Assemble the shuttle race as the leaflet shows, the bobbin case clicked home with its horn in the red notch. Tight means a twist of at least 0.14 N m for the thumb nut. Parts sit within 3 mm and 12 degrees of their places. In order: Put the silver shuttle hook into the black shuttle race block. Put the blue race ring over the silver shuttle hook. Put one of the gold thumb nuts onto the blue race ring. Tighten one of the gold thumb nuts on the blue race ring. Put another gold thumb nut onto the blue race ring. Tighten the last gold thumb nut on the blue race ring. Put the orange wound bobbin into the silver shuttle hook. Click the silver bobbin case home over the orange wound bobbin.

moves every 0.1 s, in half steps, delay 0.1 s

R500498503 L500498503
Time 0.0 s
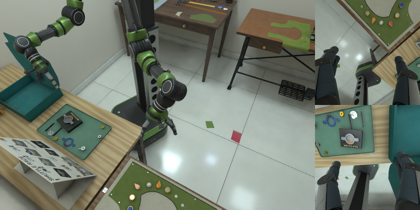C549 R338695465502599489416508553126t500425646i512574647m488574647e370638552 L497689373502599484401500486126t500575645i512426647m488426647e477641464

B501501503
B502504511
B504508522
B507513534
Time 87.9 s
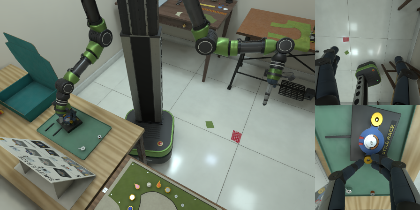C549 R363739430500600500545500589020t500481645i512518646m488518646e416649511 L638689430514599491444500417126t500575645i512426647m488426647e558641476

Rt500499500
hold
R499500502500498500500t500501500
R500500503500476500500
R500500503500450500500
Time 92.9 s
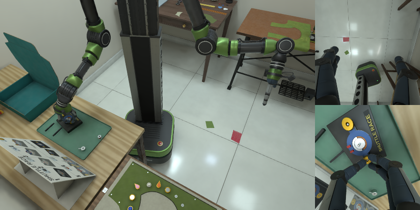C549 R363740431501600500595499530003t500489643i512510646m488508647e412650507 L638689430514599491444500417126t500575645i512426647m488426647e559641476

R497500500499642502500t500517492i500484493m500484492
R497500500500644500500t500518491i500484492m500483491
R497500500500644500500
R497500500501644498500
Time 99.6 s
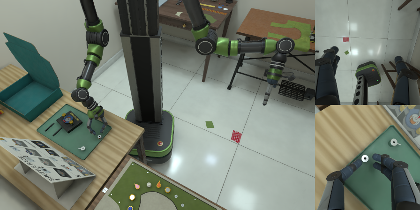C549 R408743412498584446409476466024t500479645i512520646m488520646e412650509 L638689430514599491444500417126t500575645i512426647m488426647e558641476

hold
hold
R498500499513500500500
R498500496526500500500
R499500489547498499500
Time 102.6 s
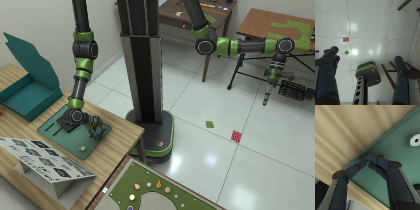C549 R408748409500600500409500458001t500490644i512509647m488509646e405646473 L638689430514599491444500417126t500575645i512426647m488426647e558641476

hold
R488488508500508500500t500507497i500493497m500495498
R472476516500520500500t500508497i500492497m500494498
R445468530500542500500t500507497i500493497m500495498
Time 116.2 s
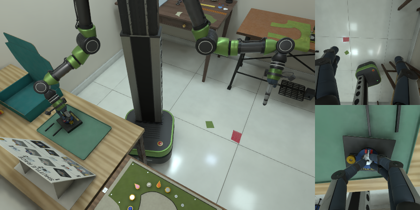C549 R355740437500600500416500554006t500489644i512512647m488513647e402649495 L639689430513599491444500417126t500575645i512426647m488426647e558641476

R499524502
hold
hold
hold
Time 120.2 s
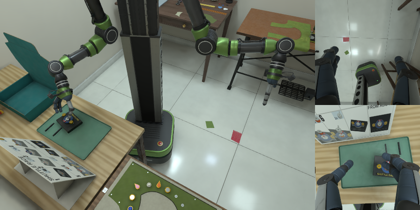C549 R368709420477587456415505553067t500457646i512541647m488541647e424648517 L638689430514599491444500417126t500575645i512426647m488426647e558641476

hold
hold
hold
hold
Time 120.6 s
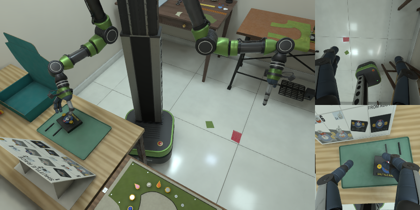C549 R369709420477587456415505553067t500457646i512541647m488541647e424648517 L639689430514599491444500417126t500575645i512426647m488426647e559641476

hold
hold
hold
hold
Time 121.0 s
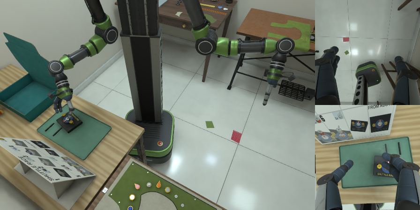C549 R369709420477587456415505553067t500457646i512541647m488541647e424648517 L639689430514599491444500417126t500575645i512426647m488426647e559641476

done
